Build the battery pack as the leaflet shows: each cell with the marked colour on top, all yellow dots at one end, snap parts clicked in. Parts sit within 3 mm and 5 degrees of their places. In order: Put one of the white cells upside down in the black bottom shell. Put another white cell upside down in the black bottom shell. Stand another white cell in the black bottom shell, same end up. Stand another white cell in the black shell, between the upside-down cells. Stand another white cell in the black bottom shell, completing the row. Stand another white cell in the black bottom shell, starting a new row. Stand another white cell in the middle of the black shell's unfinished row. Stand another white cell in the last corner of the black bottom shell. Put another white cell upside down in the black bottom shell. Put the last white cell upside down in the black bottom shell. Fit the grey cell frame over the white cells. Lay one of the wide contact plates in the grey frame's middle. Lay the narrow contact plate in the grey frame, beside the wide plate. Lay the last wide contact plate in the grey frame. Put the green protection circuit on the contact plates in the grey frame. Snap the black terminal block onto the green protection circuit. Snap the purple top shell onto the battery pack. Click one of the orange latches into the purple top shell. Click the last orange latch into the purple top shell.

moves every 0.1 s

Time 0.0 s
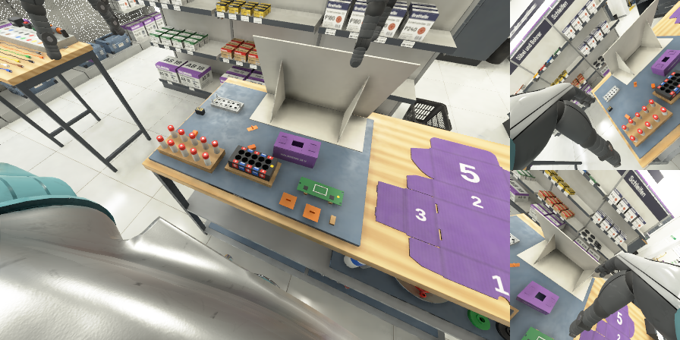C555 R543525333500600500547500588096t515488623i521606624m504606625e583498263 L426526342500600500452500412096t515512623i521394624m504394625e377532291

hold
B500501504
B501505514
B502509527
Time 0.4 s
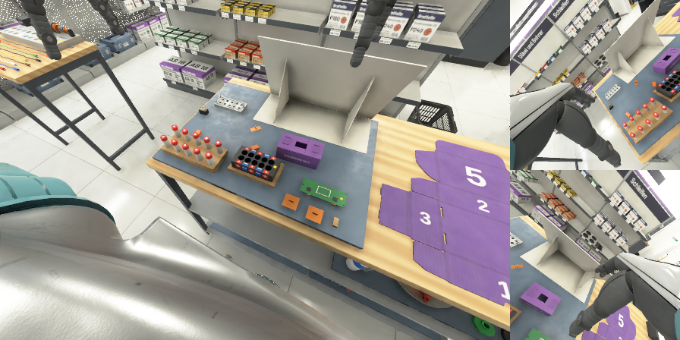C555 R543525333500600500547500588096t515488623i521606624m504606625e583498262 L426526342500600500452500412096t515512623i521394624m504394625e378532293

B503514540
B503518552
B503521561
B503523568
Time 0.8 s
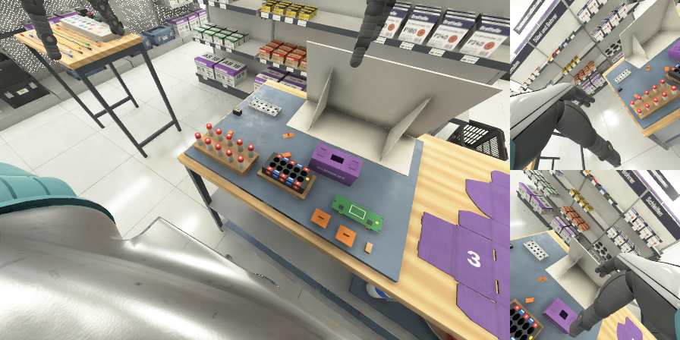C555 R543525333500600500547500588096t515488623i521606624m504606625e585498260 L426526342500600500452500412096t515512623i521394624m504394625e380532294

B504524572
B504525574
B504525573
B503523569
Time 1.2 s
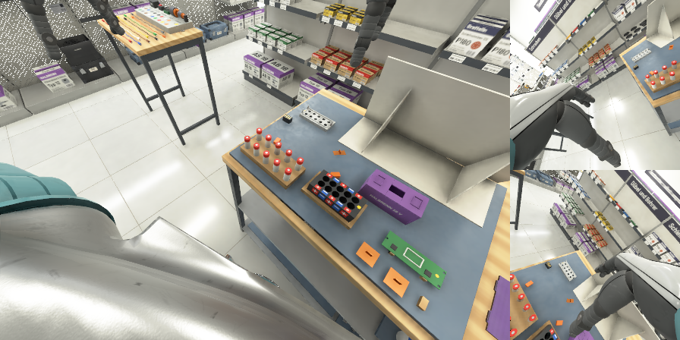C555 R543525333500600500547500588096t515488623i521606624m504606625e583498263 L426527342500600500452500412096t515512623i521394624m504394625e377532291

B503521562
B503518553
B503514542
B502510530
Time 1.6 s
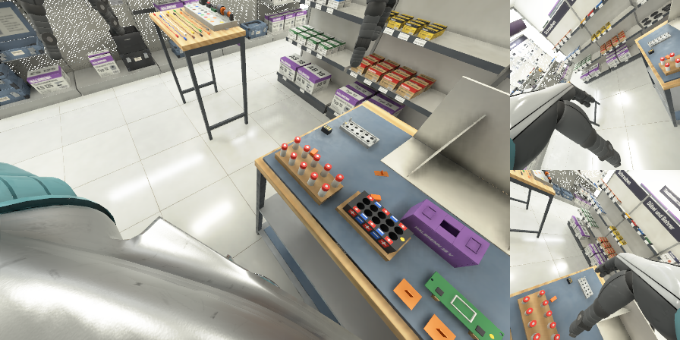C555 R543525333500600500547500588096t515488623i521606624m504606625e583498263 L426527342500600500452500412096t515512623i521394624m504394625e377532291

B501506517
hold
hold
hold
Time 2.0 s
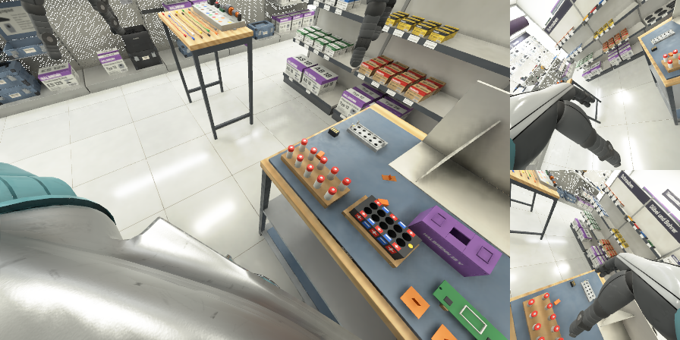C555 R543525333500600500547500588096t515488623i521606624m504606625e583498263 L426526342500600500452500412096t515512623i521394624m504394625e377532291

hold
hold
hold
hold
R511500496499503501500
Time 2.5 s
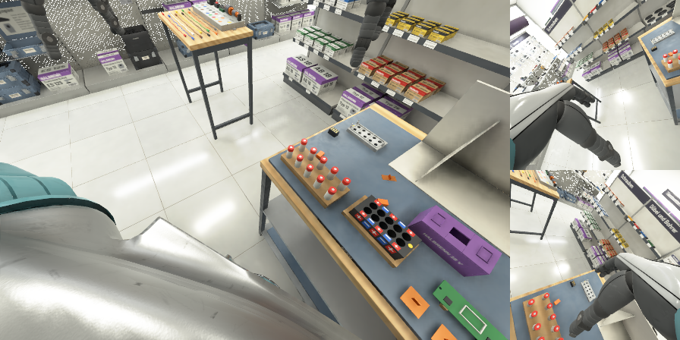C555 R543525333500600500547500588096t515488623i521606624m504606625e583498263 L426526342500600500452500412096t515512623i521394624m504394625e377532291

R523500491498506502500
R536500486497509503500e524498484
R545500483497511503500e527493478
R549500481496512503500e528495476
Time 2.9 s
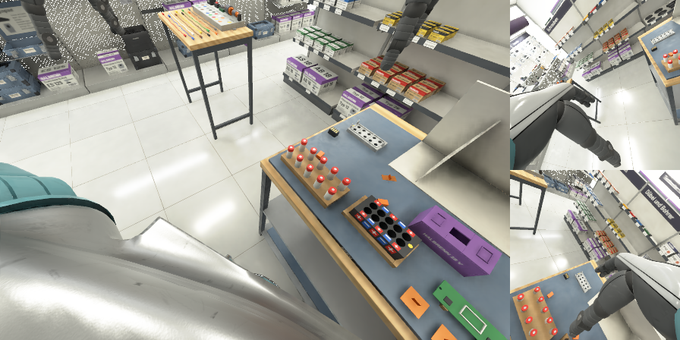C555 R556525327496600497557505582096t515488623i521606624m504606625e592497257 L426527342500600500452500412096t515512623i521394624m504394625e377532291

R551500480496513504500
R551500480495513504500
R552500480495513503500e523501476
R552500480495513503500e520495472
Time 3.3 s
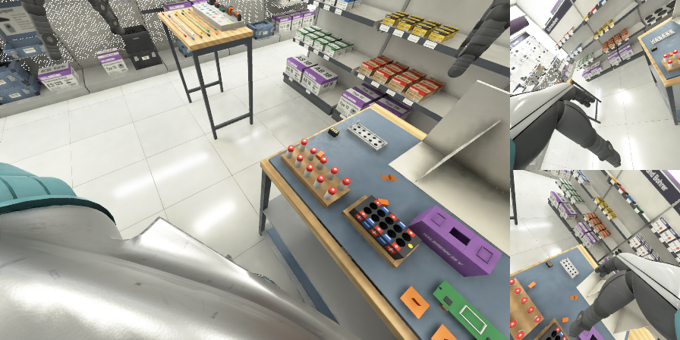C555 R575525320490599492569512571096t515488623i521606624m504606625e603498247 L426527342500600500452500412096t515512623i521394624m504394625e377532291

R551500480496513504500e519499475
R551500480496513504500e517502478
R552501481496513503500e513497477
R552500480497513504500e512497478
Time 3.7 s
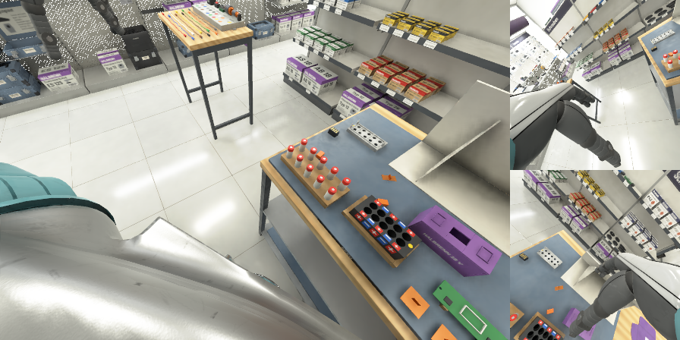C555 R599525310482598489582521554096t515488623i521606624m504606625e610497237 L426526342500600500452500412096t515512623i521394624m504394625e377532291

R551499479498513505500e513503480
R552500479498513505500e512507483
R552501480498513505500e509505486
R551501480498513504500
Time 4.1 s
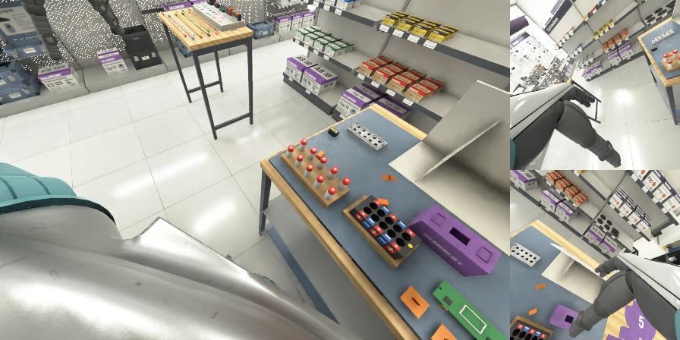C555 R620525302472596490588529537096t515488623i521606624m504606625e615499229 L426527342500600500452500412096t515512623i521394624m504394625e377532291

R551500479498513504500
R552500479498513505500
R552501480498513505500
R550501480498513504500
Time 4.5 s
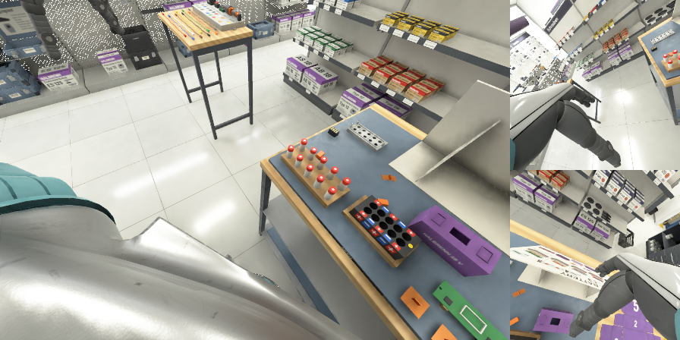C555 R641525293464593494591537519096t515488623i521606624m504606625e616501228 L426526342500600500452500412096t515512623i521394624m504394625e377532292

R548501481499512504500
R540500485499510503500
R529500489499508502500
R515500494
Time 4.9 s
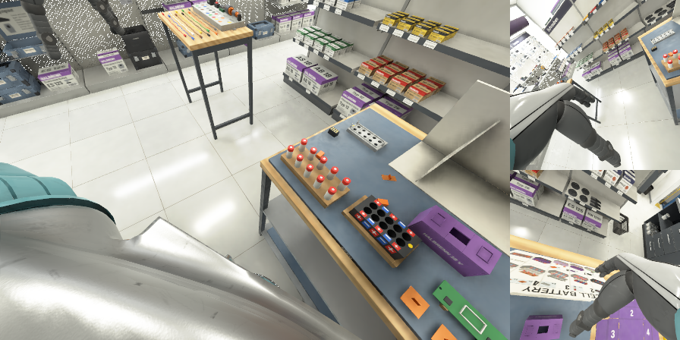C555 R658525286458591499590542504096t515488623i521606624m504606625e612500236 L426526342500600500452500412096t515512623i521394624m504394625e377532291

hold
R501500500
hold
hold
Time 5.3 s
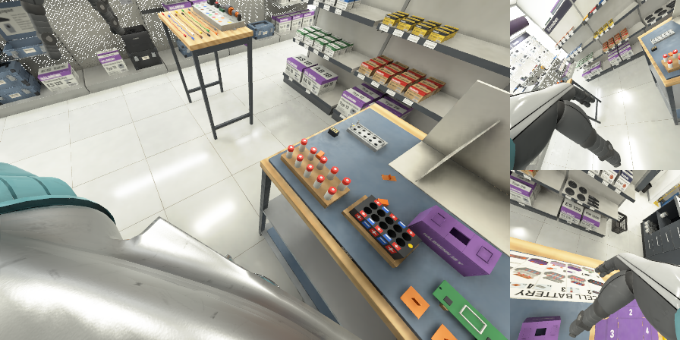C555 R659525286458591499591542503096t515488623i521606624m504606625e611500237 L426526342500600500452500412096t515512623i521394624m504394625e377532292

hold
hold
B500500499
B498502492
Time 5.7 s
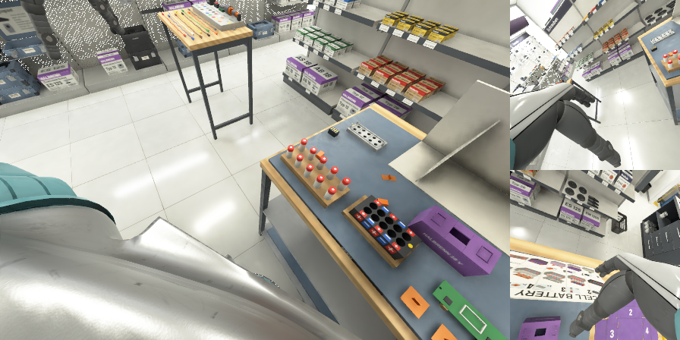C555 R659525286458591499591542503096t515488623i521606624m504606625e611500237 L426526342500600500452500412096t515512623i521394624m504394625e377532291

B496505480
B493509465
B490512452
B488514441
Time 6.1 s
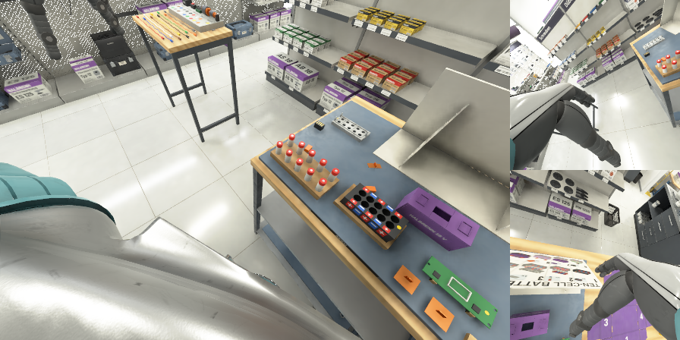C555 R659525286458591499591542503096t515488623i521606624m504606625e612500240 L426526342500600500452500412096t515512623i521394624m504394625e376532289

B486516434
B485518429
B486519428
B486518431
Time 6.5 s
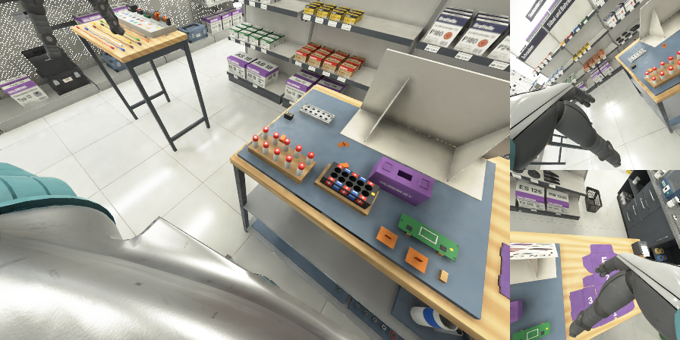C555 R659525286458591499591542503096t515488623i521606624m504606625e612500237 L426526342500600500452500412096t515512623i521394624m504394625e377532292

B487516436
B489514444
B491511455
R500500501 B494508468
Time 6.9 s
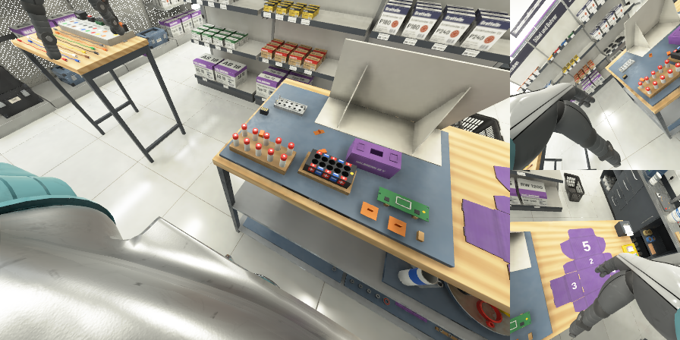C555 R659525286458591499591542503096t515488623i521606624m504606625e612500239 L426526342500600500452500412096t515512623i521394624m504394625e377531290

B497504482
hold
hold
hold
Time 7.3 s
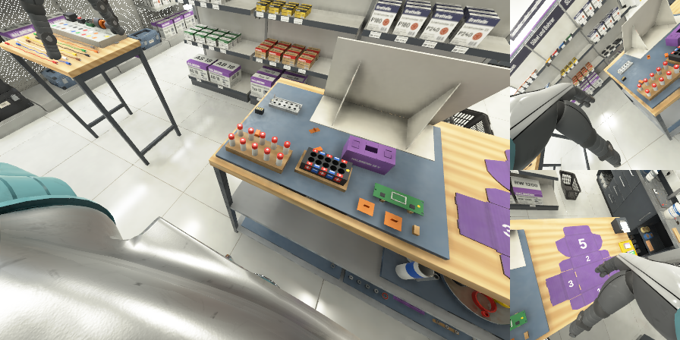C555 R659525286458591499591542503096t515488623i521606624m504606625e611500237 L426526342500600500452500412096t515512623i521394624m504394625e377531291

hold
hold
hold
hold
Li501500500
Li502500500m501500500
Lm502500500
hold
Li501500500
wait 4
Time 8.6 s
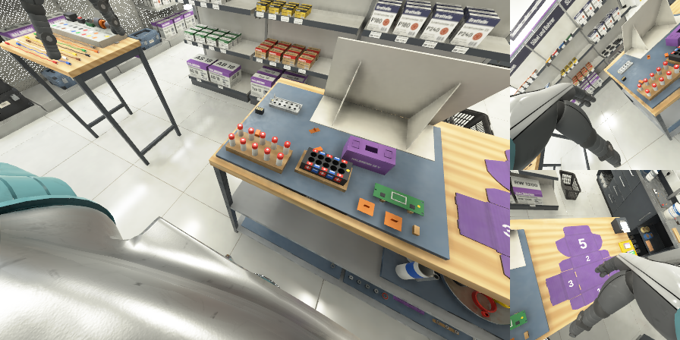C555 R659525286458591499591542503096t515488623i522605624m504606625e611500237 L426526342500600500452500412096t515512623i524395624m506394625e377532291

Ri501500500
Ri502500500m501500500
Rm502500500
Rm502500500
Ri501500500
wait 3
R495502501504498500500t500504501i500492501m500495500 L507505499500502500500t500496501i500508501m500505500
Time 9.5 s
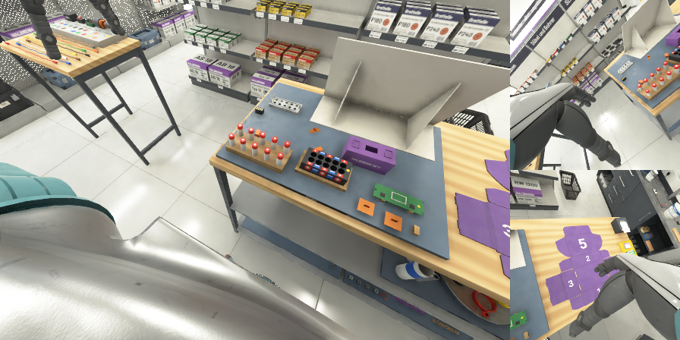C555 R659525286458591499591542503096t515488623i524605624m506606625e611500237 L426526342500600500452500412096t515512623i524395624m506394625e377532291

R488505502508496500500t500510501i500487501m500489500 L515510498500503500500t500490501i500514501m500511500
R482508502513494501500t500511501i500486500m500488500 L523515497500505500500t500489501i500514500m500512500
R477510503516493502500t500513500i500489500m500488500 L528518497500506500500t500487500i500511500m500512500
R473511504517492502500t500512500i500488500m500488500 L531521498500507500500t500488500i500512500m500512500
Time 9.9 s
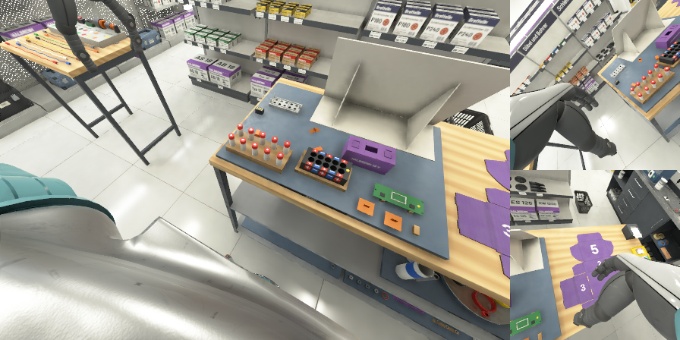C555 R651529288457589512589540520073t515502624i524588625m506592625e621506220 L437533341500600500446500416072t515498624i524412625m506409625e377532292

R472511504518492502500t500512500i500487500m500488500 L533522497500507500500t500488500i500513500m501512500
R473512504519491502500t500513500i500488500m500488500 L534523496500507500500t500488500i500512500m501512500
R473512504519491502500t500511500i500490500m500488500 L535523496500508499500t500489500i500506500m500512500
R473512505518491502500t500510500i500495500m500489500 L535523497500508499500t500490500i500505500m500510500
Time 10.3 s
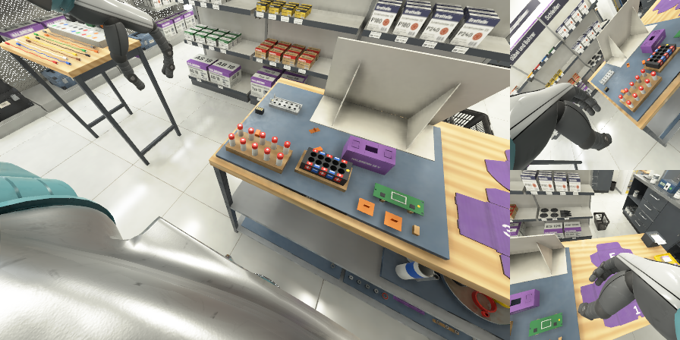C555 R639533290453583529585534540043t515517624i524573625m506576625e626516203 L451543340500600500437500423044t515484624i524425625m506424625e378531294

R473512505518492502500t500502500i500497500m500495500 L535523497500508499500t500496500i500504500m500505500
R474512505518492502500t500503500m500497500 L535523497500508500500t500497500m500503500
R474512504519491502500t500499500 L536523496500508500500t500501500i500501500m500501500
R474512505518491501500t500507499i500496499m500496499 L536524496500507500500t500493499i500504499m500505499
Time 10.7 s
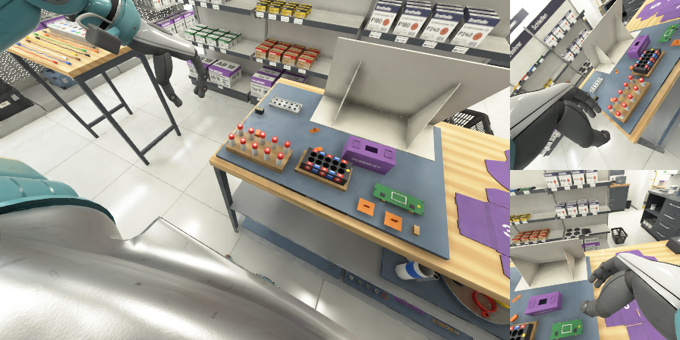C555 R629537293448574542579524556038t515519625i524572625m506572625e626524191 L464551338499600500429499429037t515480624i524429625m507428625e382528300

R473512505518491501500t500502500i500499500m500499500e499508486 L535524497500507499500t500498500i501500500m500501500e513489518
R473512505518491502500t500506499i500497499m500497499e499505488 L535523497500508499500t500495499i500502499m500502499e515487518
R474513504519492502500t500499500i500502500m500501500e496510478 L535523496501508499500t500501500i500498500m500498500e517485518
R474514504519492502500t500499500e496511482 L535524496501508500500
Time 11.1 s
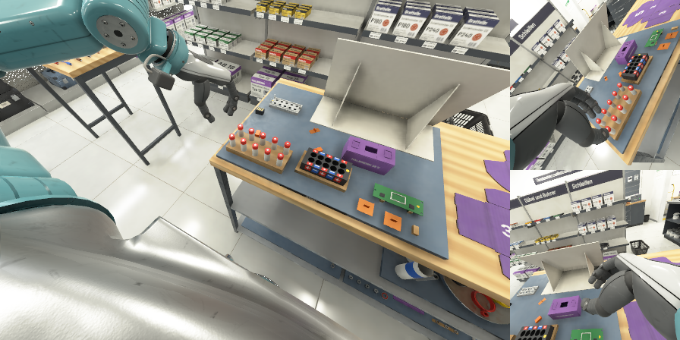C555 R616543295440560554570507571032t515523624i524570625m506570625e624528182 L481563337500600500421500439032t515477624i524430625m507430625e389523309

R474513505518492501500i500502501e496508487 L535523497500508500500e524483521
R474512506518491501500 L535523497500508500500e527481522
R474512505518491502500 L533522497500507499500e529481520
R479510505515493502500 L528518497500506499500e527487517
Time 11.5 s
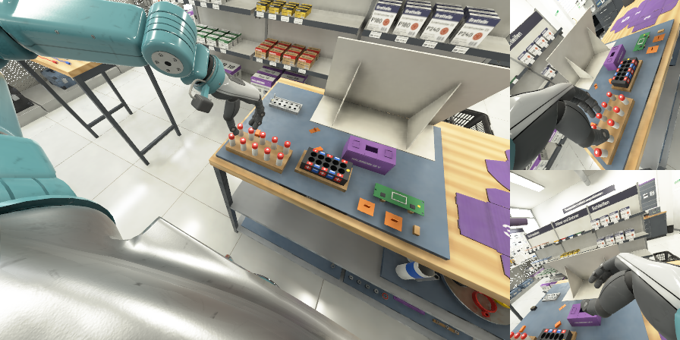C555 R605547298432544559561489579034t515522624i524571626m506571625e623531178 L495572335500600500415500448034t515478624i524429625m507429625e400515318

R484507504511495501500 L522514499500505499500e522487512
R485506504510495500500 L518512499500504500500e521490511
R487506503509496500500 L517511499500503500500e520492510
R489506503507497501500 L515510498500503500500e516493508
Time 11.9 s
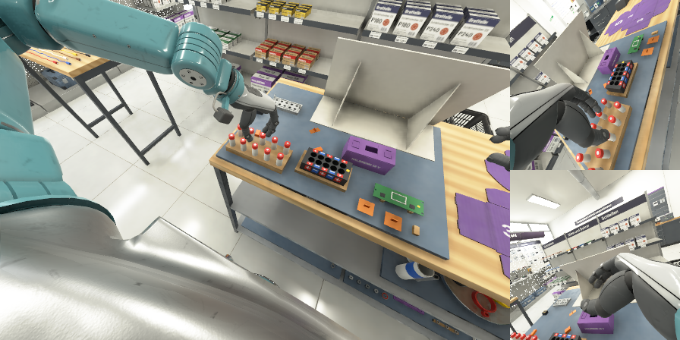C555 R600550299428536560556479580034t515522624i524571626m506571625e624533179 L503577334500600500412499453034t515478624i524429625m507429625e409511323

R490505503506497500500 L512509498500503499500
R490503503506496500500 L511507499500503499500
R491504502506497500500 L510507499500502500500e513496505
R492505502506497501500 L511507499501502500500e515494505
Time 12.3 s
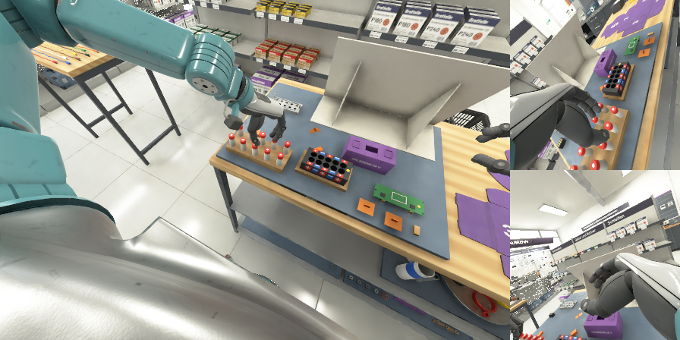C555 R595551300426530559553472580034t515522624i524571626m506571625e624540181 L507580334500600500410500456034t515478624i524429625m507429625e415509325

R492505502506497501500 L511507499501502500500e515493504
R486506504510496501500 L516512498500504500500e520497507
R478510506515493501500e484562511 L522517498500505500500e526504511
R476512506517492501500e473574516 L523518498500505500500
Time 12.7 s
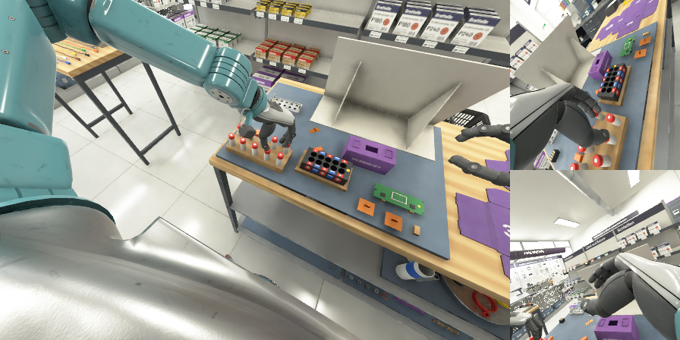C555 R588554302420520557547459579034t515522624i524571626m506571625e620557184 L514586333500600500408500461034t515478624i524429625m507429625e424508328

R475513506518492501500e464574520 L517516498500504500500
R474513506518492501500e459568524 L509511499
R474512507517492502500e456558528
R478511507515493502500e459544526
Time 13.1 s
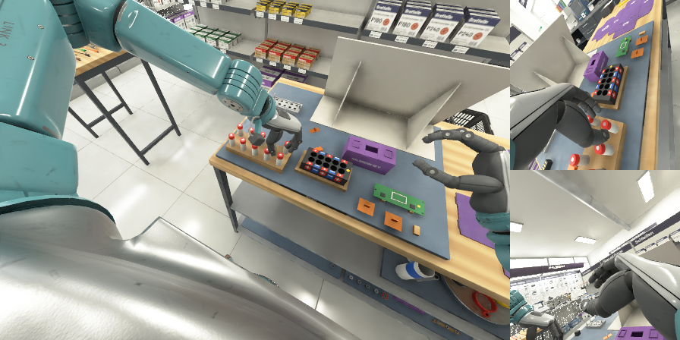C555 R579558304415506552540443572034t515522624i524571626m506571625e604585193 L518589333499600500407499463034t515478624i524429625m507429625e430510331

R482508505512495501500e465531522
R489504503507497500500e479517514
R496501501e492506506
hold
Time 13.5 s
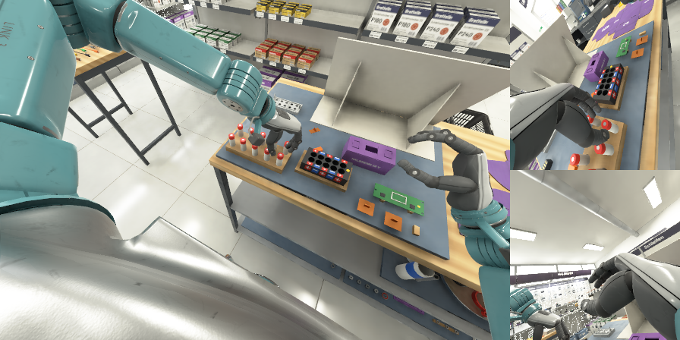C555 R574560305412500548537435567034t515522624i524571626m506571625e594594199 L518589333500600500407500463034t515478624i524429625m507429625e429511331

hold
hold
L500506500
L500511499
L500513499
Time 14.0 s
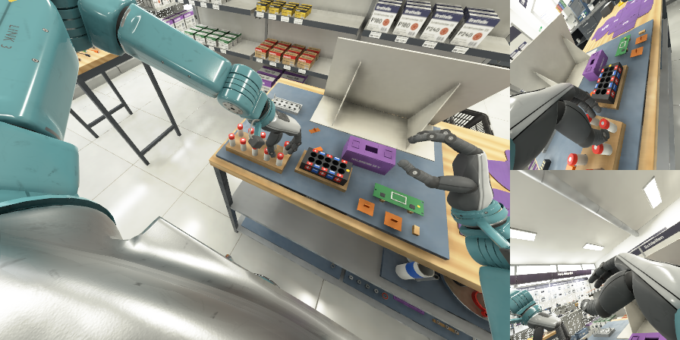C555 R574560305412500548537436567034t515522624i524571626m506571625e594594199 L518591333500600500407500463034t515478624i524429625m507429625e430512331

L500512500500500499500
L500508500
hold
hold
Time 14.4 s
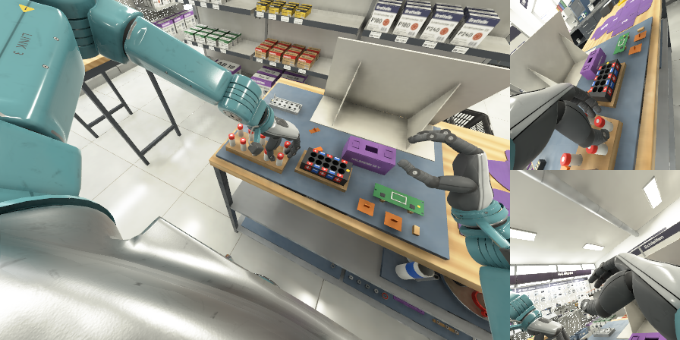C555 R574560305412500548537436567034t515522624i524571626m506571625e595594199 L518595333500600500407500463034t515478624i524429625m507429625e430514332

Lt500498500i500501500m500502500
Lt500496500i500503500m500504500
hold
Lt500496500i500503500m500504500
Lt500497500i500503500m500504500
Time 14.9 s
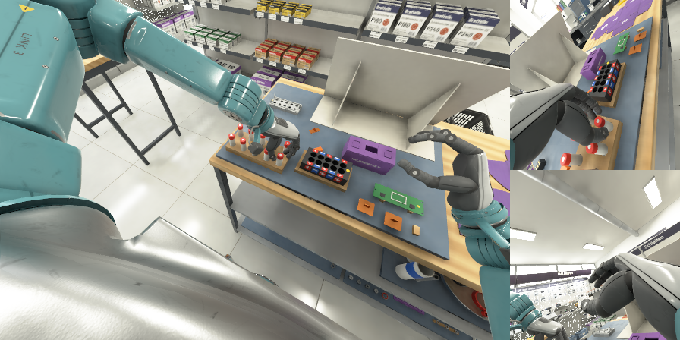C555 R574560305412500548537436567034t515522624i524571626m506571625e594594199 L518595333500600500407500463026t515473624i524432625m507433625e430514332

Lt500497500i500503500m500504500
Lt500497500i500503500m500504500
Lt500497500i500503500m500504500
Lt500497500i500503500m500504500
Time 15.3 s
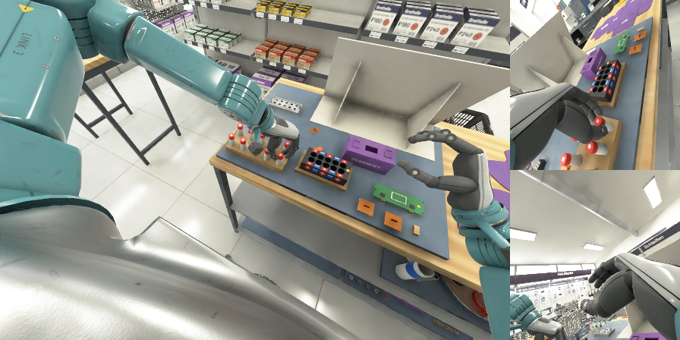C555 R574560305412500548537436567034t515522624i524571626m506571625e594594199 L518595333500600500407500463018t516470624i524436625m507438625e430514332

Lt499497500i500503500m500504500
Lt499497500i500503500m500504500
Lt500501500i500504500m500499500
Lm500499500
Li500504500
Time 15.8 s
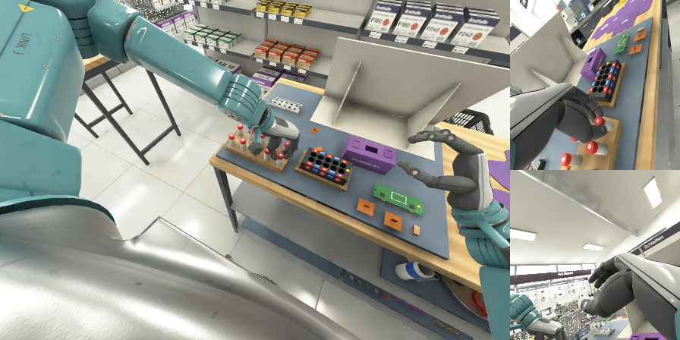C555 R574560305412500548537436567034t515522624i524571626m506571625e594594199 L518595333500600500407500463015t515470624i524440625m507439625e430514332

Li500504500
Li500504500
Lt500497500i499500500m500501500
Lt501492498i499501499m500503499
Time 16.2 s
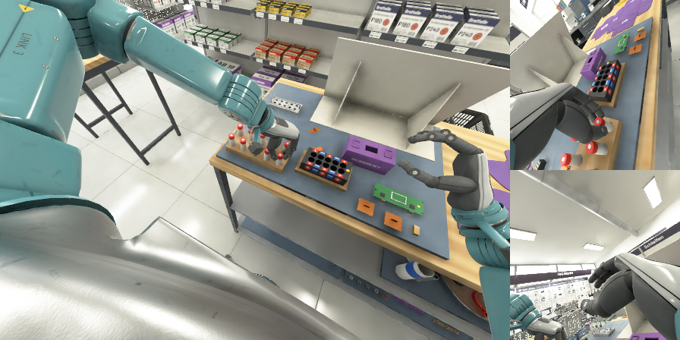C555 R574560305412500548537436567034t515522624i524571626m506571625e594594199 L518595333500600500407500463014t515470624i524443625m507440625e430514332

L500499500t501493498
L500491500
L500481500t500494499i499504499m499503499
L500471500t500493498m499504498
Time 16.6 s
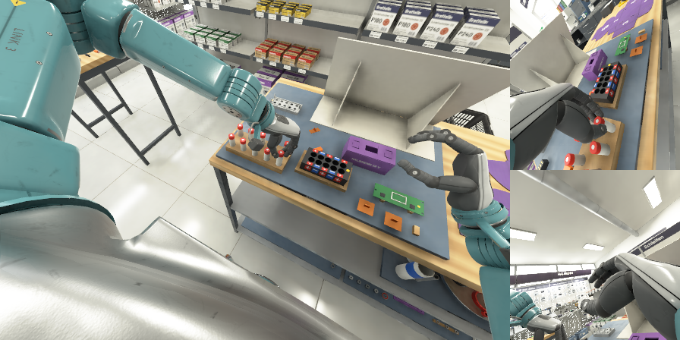C555 R574560305412500548537436567034t515522624i524571626m506571625e594594199 L518591333500600500407500463012t516468624i524441625m506440625e430512331

L500466500
L500468500t501492498i499505498m500505498
L500475500t501490497i499506498e494488494
L500486500t501489497m500505498
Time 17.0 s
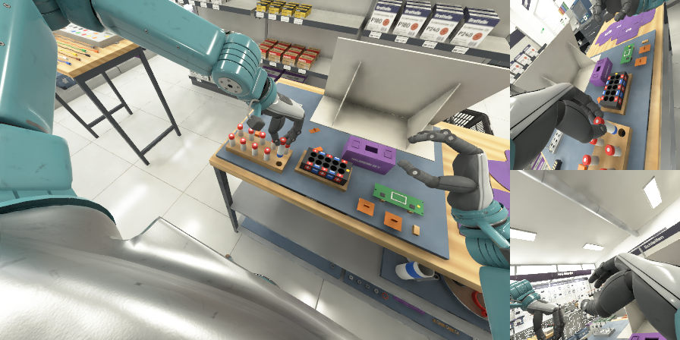C555 R574560305412500548537436567034t515522624i524571626m506571625e594594199 L518579333500600500407501463011t515468624i523442625m506441625e427504328

L500495500t500492498i500504499m500503499
hold
Lm500504499
hold
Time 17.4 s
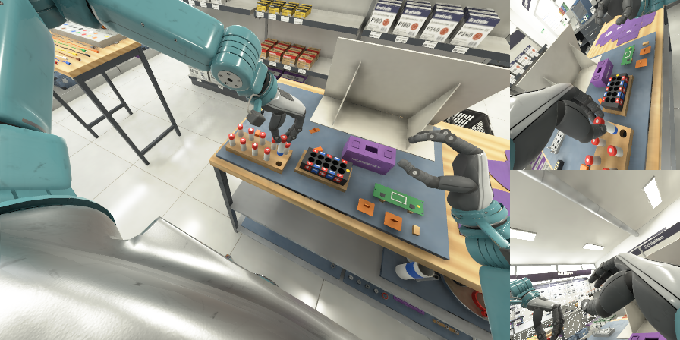C555 R574560305412500548537436567034t515522624i524571626m506571625e594594199 L518577333500600500407500463011t515468624i524442625m506441625e427504328

L498496502500501500500
L494488506500502500500
L488478512500504500500
L482471517499505501500
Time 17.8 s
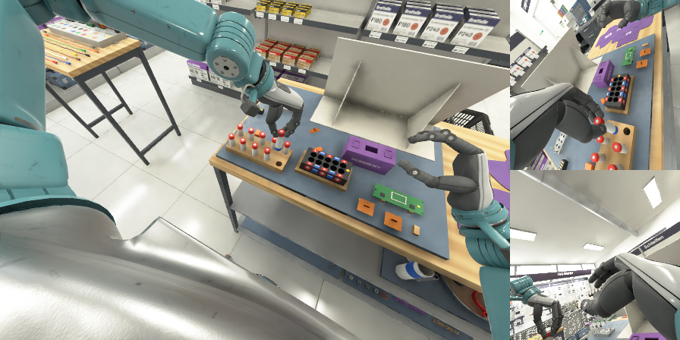C555 R574560305412500548537436567034t515522624i524571626m506571625e594594199 L515573335500600500406500466011t515468624i524443625m506441625e423502326

L478465520499506501500
L477462521500507500500
L477461521500508500500e478508493
L477461522500508500500t501490497i499505498m500505497
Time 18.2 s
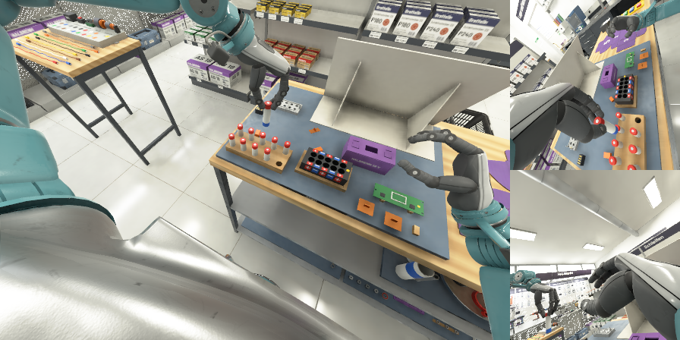C555 R574560305412500548537436567034t515522624i524571626m506571625e595594199 L506557344500600500403500475011t515468624i524443625m506441625e413503322

L478462522500507501500t501489497m500506497
L478463521500507501500i499506498
L481467517500506500500t501488497
L485474514500505500500
